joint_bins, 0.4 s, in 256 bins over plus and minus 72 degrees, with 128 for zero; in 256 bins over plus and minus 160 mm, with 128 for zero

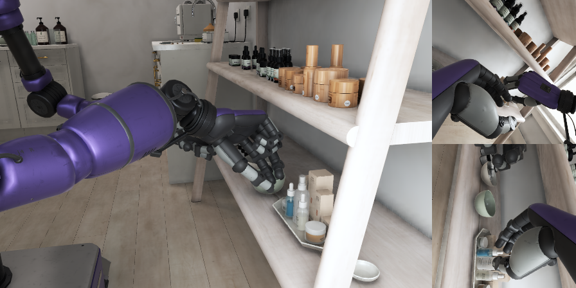R joints 33 24 -51 99 -3 -50 -2, 850 -146 120, 58 -30 -76, 59 80 14, 24, tips 26 57 218, 42 107 219, 11 107 219, -17 70 116, -38 68 105. L joints 13 23 -27 88 117 -34 -14, 689 50 170, -9 -99 -13, -99 10 -7, 42, tips 26 -48 218, 41 -115 220, 11 -116 219, -17 -70 116, -38 -68 104. Torso joints 359. Camera 567 -1000 487, 16 94 -29, 98 -17 -3

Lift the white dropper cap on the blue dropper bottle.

129 126 128 125 128 130 128 36 128 128 128 128 128 128 128 128 128 128 128 128 128 128 128 128 128 128 128 128 128 128 63 128 128 128 128 128 128 128 128 128 128 128 128 128 128 128 128
